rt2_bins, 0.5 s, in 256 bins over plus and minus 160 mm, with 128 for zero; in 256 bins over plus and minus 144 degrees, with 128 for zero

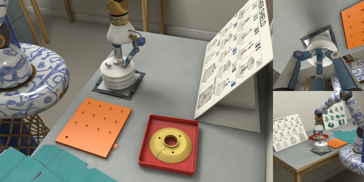R 432 144 105, 0 0 -100, -83 -56 0, 0, tips 0 -8 145, 6 2 145, -5 7 146. Base. Camera 729 -473 614, -28 67 -69, 94 34 -6

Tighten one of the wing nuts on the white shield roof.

0 128 128 137 128 128 142 239 128 122 128 135 131 129 121 133 130 128 128 128
